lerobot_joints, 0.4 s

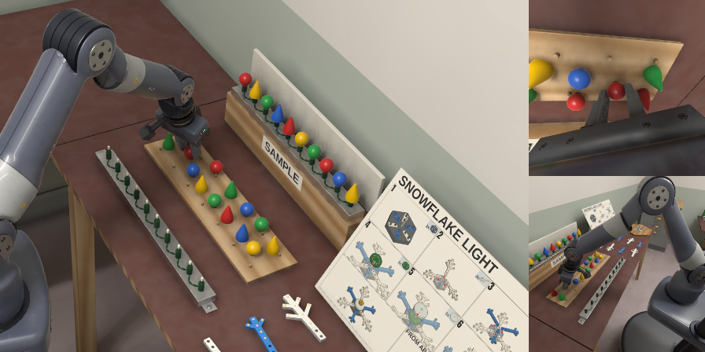R joints -36 50 76 0 35 1, 539 341 840, 27 19 -95, -57 82 0, 28. Torso joints 460. Camera 72 -1093 2113, 31 68 -66, 94 -32 11
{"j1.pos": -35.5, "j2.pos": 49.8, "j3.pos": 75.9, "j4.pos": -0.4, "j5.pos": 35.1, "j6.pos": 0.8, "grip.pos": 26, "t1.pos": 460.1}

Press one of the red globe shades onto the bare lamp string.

{"j1.pos": -39.6, "j2.pos": 41.9, "j3.pos": 84.0, "j4.pos": 0.0, "j5.pos": 35.3, "j6.pos": 0.7, "grip.pos": 0, "t1.pos": 460.1}
